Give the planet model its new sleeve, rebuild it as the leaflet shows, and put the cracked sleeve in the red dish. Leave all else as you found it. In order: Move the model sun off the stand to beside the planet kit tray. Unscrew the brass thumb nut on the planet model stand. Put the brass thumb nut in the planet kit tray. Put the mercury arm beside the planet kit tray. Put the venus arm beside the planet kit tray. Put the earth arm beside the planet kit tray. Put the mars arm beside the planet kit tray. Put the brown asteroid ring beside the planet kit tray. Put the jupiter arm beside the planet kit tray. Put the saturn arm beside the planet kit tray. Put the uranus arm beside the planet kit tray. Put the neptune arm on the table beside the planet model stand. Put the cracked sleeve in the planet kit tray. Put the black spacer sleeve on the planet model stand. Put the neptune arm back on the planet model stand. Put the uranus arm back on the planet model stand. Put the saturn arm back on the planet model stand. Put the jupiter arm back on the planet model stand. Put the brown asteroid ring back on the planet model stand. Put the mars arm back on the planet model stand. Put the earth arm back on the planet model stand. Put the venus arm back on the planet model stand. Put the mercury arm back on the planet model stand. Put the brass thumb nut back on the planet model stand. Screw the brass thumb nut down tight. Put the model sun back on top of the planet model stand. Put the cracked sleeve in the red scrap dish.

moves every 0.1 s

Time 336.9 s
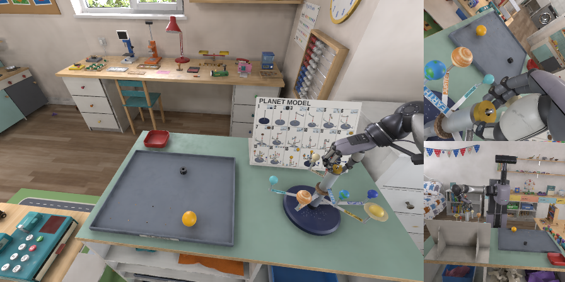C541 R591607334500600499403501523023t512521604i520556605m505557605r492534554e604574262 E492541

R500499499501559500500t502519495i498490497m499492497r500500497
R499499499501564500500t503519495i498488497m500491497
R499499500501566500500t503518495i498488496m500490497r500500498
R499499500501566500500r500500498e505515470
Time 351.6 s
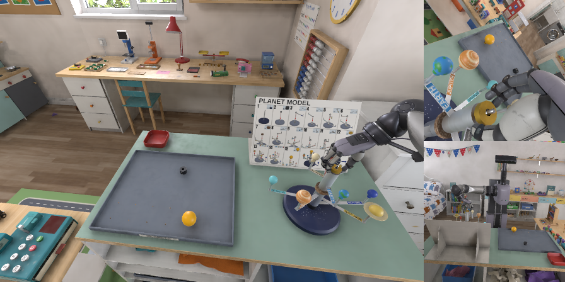C541 R590607335500600500400500502033t512516604i520563606m505562605r492534555e602573265 E492541

Rt500504500i500495500m500495500
R499499500500501500500t500505500
R499499499500502500500i500494500m500495500
R499499499500503500500t500504500i500494500m500495500
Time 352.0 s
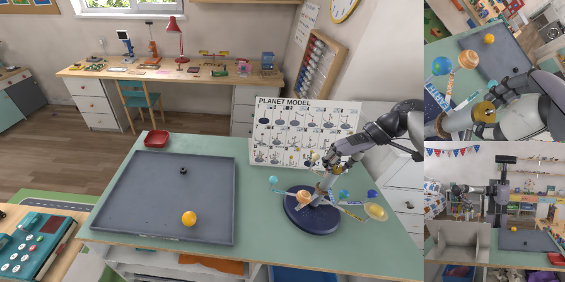C541 R590607334500600500400500503025t512520604i520557606m505557606r492534555e603573265 E492541

R499499499500503500500t500499500i500494500m500499500
R499500500500503500500t501501500i500499500
R500500500500506500500t501509498i500496498m500496498r500500499
R500500499500524499500t502517496i499494498m500492497r500500497
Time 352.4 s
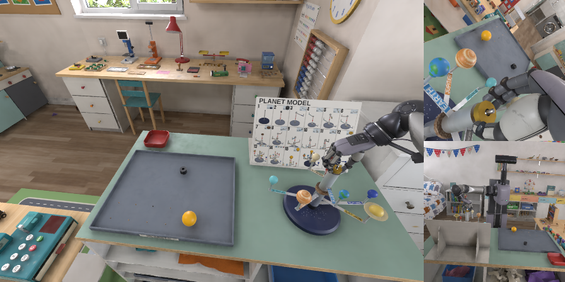C541 R591607335500600500400500510023t512520604i520556605m505556605r492534555e603574264 E492541

R500500499500545499500t502515496i499493498m500493497
R499499499500560500500i499492498m499493498
R499499499501564501500t502515496i498491497m499492497r500500498
R499499499501565501500t502517495i498490497m499490496r500500498
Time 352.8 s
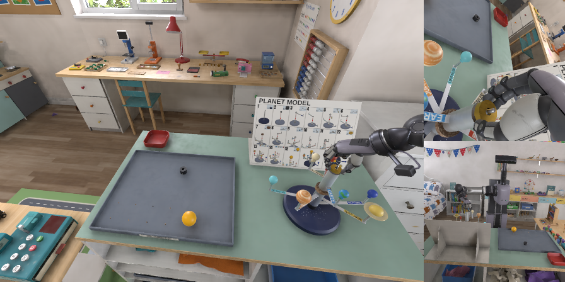C541 R591607335501600499431501572021t512522604i520556605m505556605r492534552e608580250 E492541

R499499499501566500500t503519495i498489497m500489496r500500498
R499499499501566500500r500500498
R499499500501566500500r500500498
R499499500501566500500t503518494r500500498
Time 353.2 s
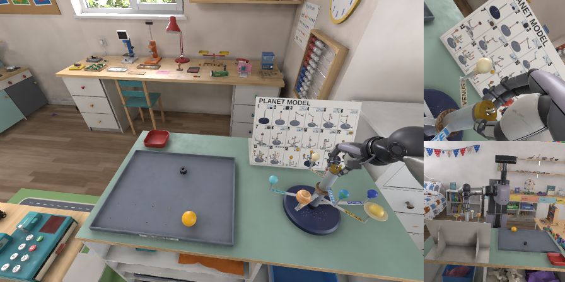C541 R591607335500600499505501600021t512522604i520556605m505556605r492534549e609585242 E492541

R499499500501562499500
R499499500501544499500
Rr500501499
hold
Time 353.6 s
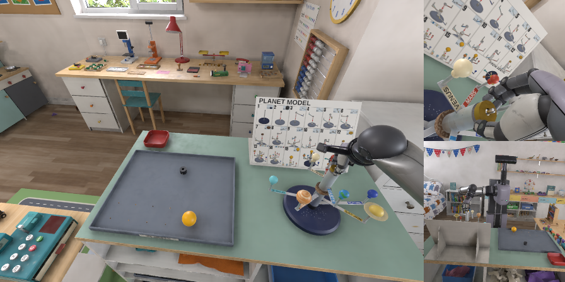C541 R591607335500600500551500586021t512522604i520555605m505556605r492534548e609582247 E492541

hold
R499499499
Rt503514496i498492497m500493497r500501499
R499499499500499500500t501505499i499497499m500497499r500501500
R499499499500495500500t500499500i500501500m500501500r500499500
